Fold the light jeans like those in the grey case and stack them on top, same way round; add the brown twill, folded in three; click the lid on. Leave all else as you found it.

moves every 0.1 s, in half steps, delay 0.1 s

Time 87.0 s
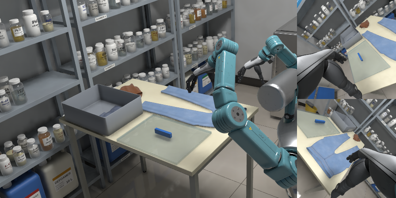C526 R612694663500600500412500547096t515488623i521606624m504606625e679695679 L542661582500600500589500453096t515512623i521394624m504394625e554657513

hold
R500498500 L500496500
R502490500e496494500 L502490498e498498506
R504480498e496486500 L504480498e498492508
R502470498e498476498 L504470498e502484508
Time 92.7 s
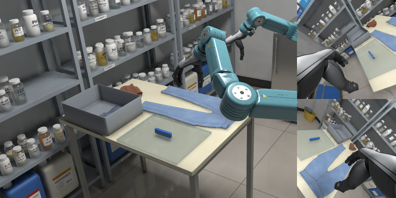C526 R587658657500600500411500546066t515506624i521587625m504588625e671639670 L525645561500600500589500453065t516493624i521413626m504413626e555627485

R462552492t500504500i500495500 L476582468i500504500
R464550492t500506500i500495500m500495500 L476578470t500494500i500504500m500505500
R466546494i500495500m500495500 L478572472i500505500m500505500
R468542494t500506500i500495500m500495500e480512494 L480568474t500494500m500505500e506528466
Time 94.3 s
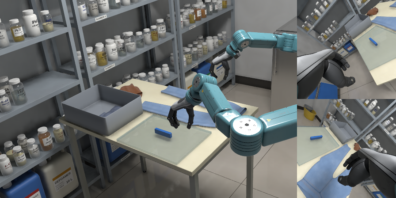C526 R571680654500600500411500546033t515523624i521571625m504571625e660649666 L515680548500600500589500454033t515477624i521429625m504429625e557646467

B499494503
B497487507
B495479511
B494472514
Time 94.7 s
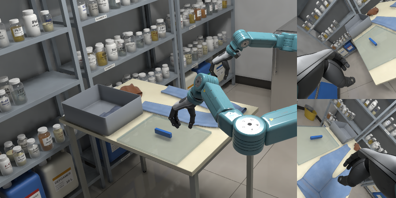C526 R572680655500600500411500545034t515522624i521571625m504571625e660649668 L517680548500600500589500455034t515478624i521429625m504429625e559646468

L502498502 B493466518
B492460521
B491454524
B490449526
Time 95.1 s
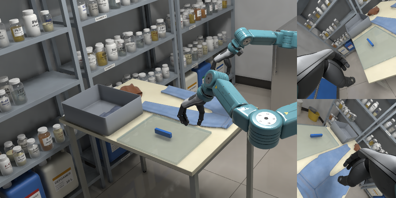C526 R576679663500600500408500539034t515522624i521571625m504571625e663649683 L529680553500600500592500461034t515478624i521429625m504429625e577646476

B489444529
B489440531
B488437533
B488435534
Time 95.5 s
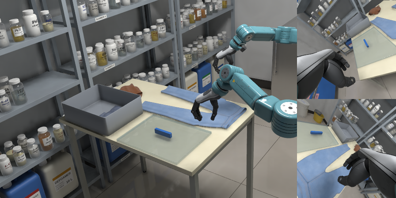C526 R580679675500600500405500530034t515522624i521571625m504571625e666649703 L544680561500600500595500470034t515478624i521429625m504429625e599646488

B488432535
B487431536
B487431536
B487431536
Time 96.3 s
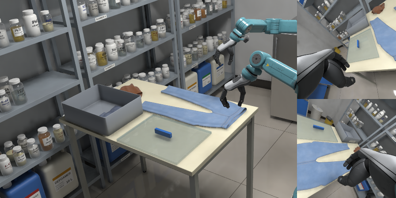C526 R586679701500600500400500510034t515522624i521571625m504571625e664649743 L574679582500600500600500490034t515478624i521429625m504429625e640646520

B489443530
B490447528
B491452525
B492458522
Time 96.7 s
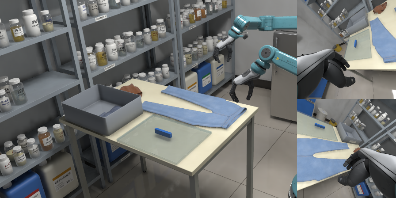C526 R586679713500600500400500501034t515522624i521571625m504571625e660649762 L585680593500600500600500499034t515478624i521429625m504429625e657646538

B492464519
B493470516
B495476512
B497483509
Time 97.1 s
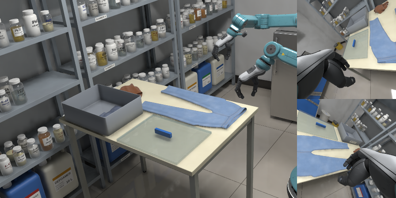C526 R586679720500600500400500495034t515522624i521571625m504571625e657649774 L592679600500600500600500505034t515478624i521429625m504429625e668646550

B498490505
hold
hold
hold
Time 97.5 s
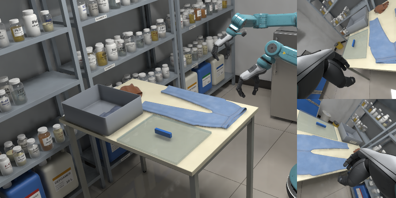C526 R586679722500600500400500494034t515522624i521571625m504571625e656649778 L593680602500600500600500506034t515478624i521429625m504429625e671646554

hold
hold
hold
hold
hold
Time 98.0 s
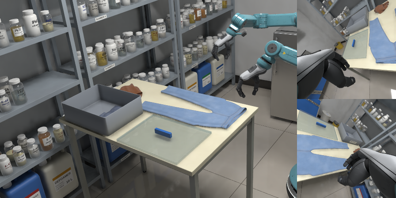C526 R586679721500600500400500494034t515522624i521571625m504571625e656649778 L593680602500600500600500506034t515478624i521429625m504429625e671646554

B501496503
B504490507
B506483512
B508477516
B510472521
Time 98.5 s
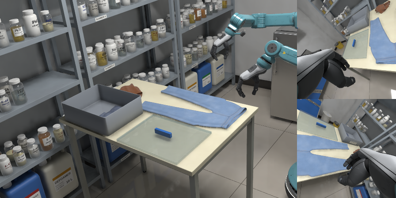C526 R584679722500600500400500492034t515522624i521571625m504571625e652649780 L593680603500600500600500508034t515478624i521429625m504429625e671646557

B513467525
B515461528
B516456532
B518452535
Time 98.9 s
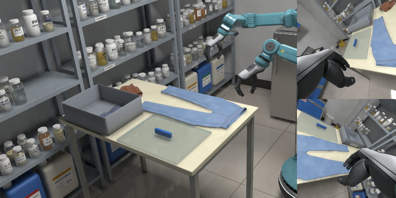C526 R572679725500600500401500483034t515522624i521571625m504571625e633649790 L592680607500600500599500516034t515478624i521429625m504429625e674646570

B520448538
B522444541
B523441544
B524439545
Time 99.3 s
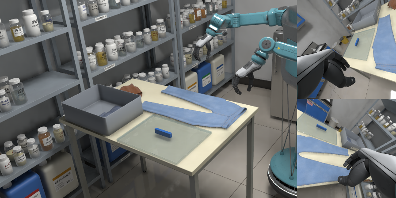C526 R556679728500600500404500472034t515522624i521571625m504571625e607649800 L589680613500600500596500528034t515478624i521429625m504429625e676646587

B525437547
B525435548
B526434549
B526433549
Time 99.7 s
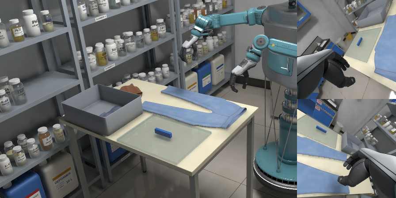C526 R536679729500600500409500458034t515522624i521571625m504571625e576649808 L586680620500600500591500542034t515478624i521429625m504429625e675646606

B526433549
B526434548
B526436547
B525438546
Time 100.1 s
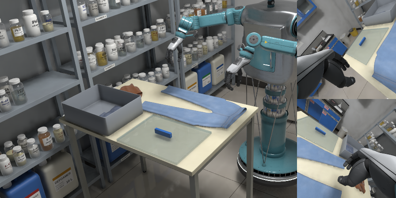C526 R515679727500600500417500445034t515522624i521571625m504571625e543649811 L581680627500600500583500555034t515478624i521429625m504429625e671646626

B523440545
B522443542
B521446540
B519450537
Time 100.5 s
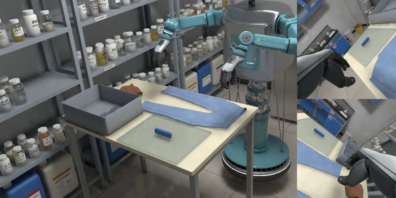C526 R499679722500600500424500435034t515522624i521571625m504571625e521649809 L577680631500600500576500565034t515478624i521429625m504429625e667646639

B517454534
B515459530
B513463526
B512469523
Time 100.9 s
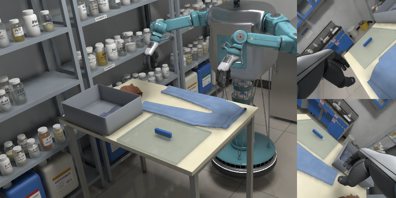C526 R484680717500600500432500427034t515522624i521571625m504571625e494649805 L572680635500600500568500573034t515478624i521429625m504429625e660646655

B510475519
B507481514
B504486510
B502492505
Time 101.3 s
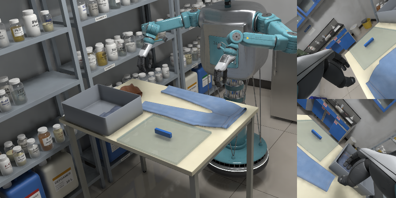C526 R478680713500600500436500423034t515522624i521571625m504571625e485649803 L569680636500600500564500577034t515478624i521429625m504429625e657646659

hold
hold
hold
hold
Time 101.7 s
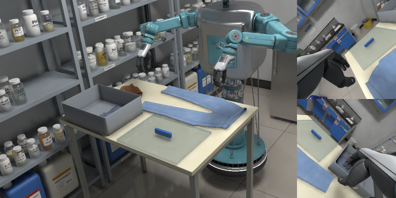C526 R477680713500600500436500423034t515522624i521571625m504571625e483649803 L569680637500600500564500577034t515478624i521429625m504429625e657646661

hold
R498504500 L500504500
R498510498498500502500t500501500 L498510500
R496518498496500502500i500499500m500499500 L496518498
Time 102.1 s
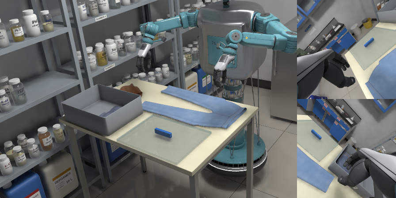C526 R477680713500600500436500423034t515522624i521571625m504571625e483649803 L569680637500600500564500577034t515478624i521429625m504429625e657646661

R496524498496500504500 L494526498
R494532498494500506500t500504499i500498500 L494536498
R492540496492500506500t500502500m500498500 L492542498502500498500
R490546494492500506500t500503500m500499500 L490546498
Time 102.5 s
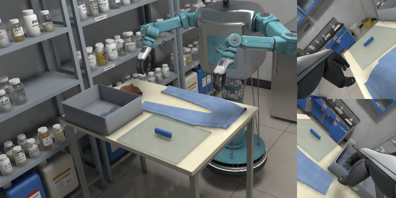C526 R475685712497600497436495423031t515524624i521570625m504570625e483652805 L568685636500600500564500577034t515478624i521429625m504429625e656648661

R488552494492500508500t500506499i500496499m500498499 L488552498
R488556494490500508500t499500500i500499500m500500501 L488558496
R488558494490500508500t500504499i500497500m500498500 L488560496502500500500
R486562494488502510500t500499501i500500501m500499501 L486562498
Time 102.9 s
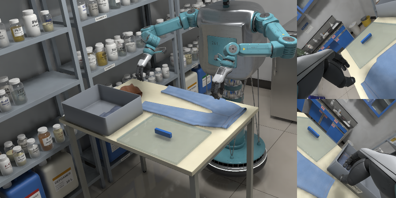C526 R473695711492599490437487423024t515528624i521567625m504569625e484657807 L566696636501600501564499577034t515478624i521429625m504429625e654653661

R486564494488502510500t500502500i500499500m500499500 L486564496
R488564494488500510500t501508499i500495499m500497499e508528510 L486566496500502498500e484520504
R488562494490500510500t499500500i500499500m500499500 L488564496
R486562494490500510500t500503499i500497499m500498499 L488562496
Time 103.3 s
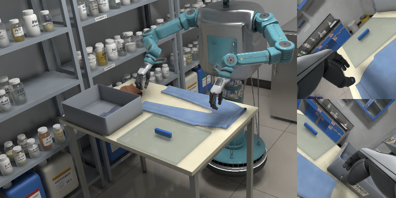C526 R470710709484597481438475426018t516532624i521564625m504567625e486666810 L563711635502600502564497577034t515478624i521429625m504429625e650659663

R488562494488500510500t499498501i500500501m500499501 L488562498502500500500
R486558494488500508500t500500501i500499500m500499500 L488558496
R488552494490500508500t500506499i500497500m500498500 L488554498
R490548496492500508500t500499500i501500500m500499500 L490550498500500498500
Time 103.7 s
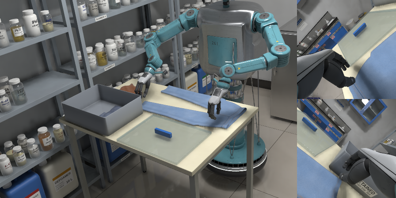C526 R467721708479594475439467428019t515531624i521564625m504566625e489672810 L560723634502600503564496576034t515478624i521429625m504429625e647664664

R492544496492502508500t500504499i500497500m500498500 L492546498
R492536496494502506500t500497501i500500501 L492536498
R494530496494500504500t500501500i500499500 L494530498
R496520498t500505499i500497499m500498499 L496520498
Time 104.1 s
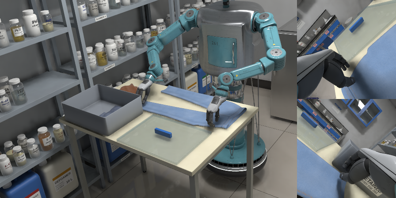C526 R465730706474592470441460430014t515534624i521562625m504564625e492678809 L558732634504600503564495576034t515478624i521429625m504429625e643668666

R498514500498500502500t500499500i500500499m500499500 L498514500502500500500
R498506500i500501500 L498506500
Rt500496501 L500502500500500500500
hold
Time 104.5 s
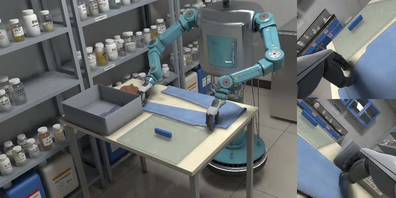C526 R464733706473591468442458431014t515533624i521561625m504562625e493681809 L558735634503600504564495576034t515478624i521429625m504429625e642670667

hold
hold
L500502498
R500502500 L500504498
R500506500 L500506500
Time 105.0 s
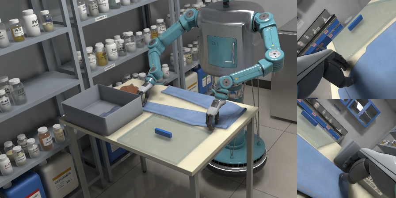C526 R464734706473591468442458431015t515532624i521562625m504562625e493681809 L558736633503600504564495576034t515478624i521429625m504429625e642670667

R500510500 L500508502
R500510500 L500508500
R500510500 L500510500
R500510498e500498496 Li501500501
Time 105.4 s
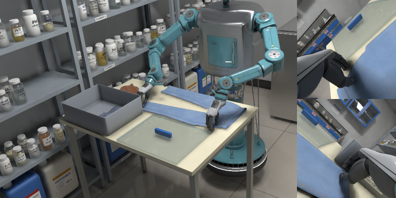C526 R464735706473591468442458431014t515533624i521562625m504562625e494681809 L558737633503600504564495576034t515478624i521429625m504429625e642670667

R500510498 L500512500
Rt500497501
Rt500496501 Lt499500500
Rt500495501 Lt499499500i500498501
Li500497501
Rt500494501
Rt500493502 L500512502
R500504502 L500508502i501496501
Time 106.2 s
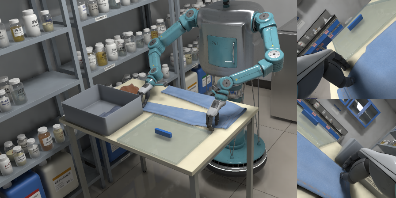C526 R464735706473591468442458431013t515534623i521562625m504562625e494681808 L558737633502600503564496577034t515478624i521431625m504429625e641671667

R504504504502500498500t499492502 L500506500t500498500
R506506506504500496500
R508506510506500496500 L500506502t500497500i500501500
R510506512506500496500t500492501 L500506504t500494499i500504499m500502500
